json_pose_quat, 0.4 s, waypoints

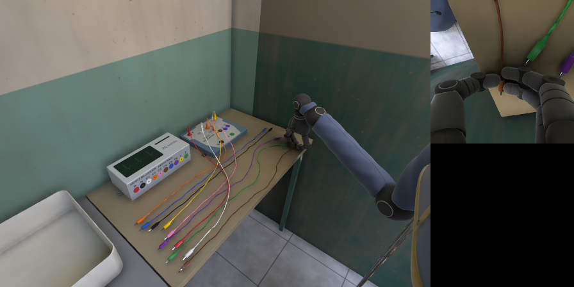R 559 -581 5, -6 -9 -99, 91 -41 -1, 3, tips 0 -15 158, 15 8 160, -15 13 160. Base. Camera 309 452 778, 48 -64 -60, -81 -59 -2
{"arm": {"position": [0.559, -0.581, 0.005], "rotation": [0.022, 0.839, 0.541, -0.047], "gripper": 0.003, "thumb": [0.000, -0.015, 0.158], "index": [0.015, 0.008, 0.160], "middle": [-0.015, 0.013, 0.160]}, "base": [0.000, 0.000, 0.000]}

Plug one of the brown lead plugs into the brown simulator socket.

{"arm": {"position": [0.559, -0.581, 0.008], "gripper": 0.000, "thumb": [0.000, -0.010, 0.156], "index": [0.015, 0.004, 0.158], "middle": [-0.015, 0.009, 0.158]}}
